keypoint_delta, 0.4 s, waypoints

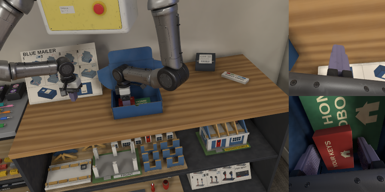R -166 791 1088, 0 100 0, 10 0 -99, 74. L -409 692 1013, 0 100 0, -98 0 18, 0. Base. Camera 824, -5 58 82, 100 9 0

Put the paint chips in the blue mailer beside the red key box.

R520430480499500500501500500 L501500500496500500504500498 B500500500
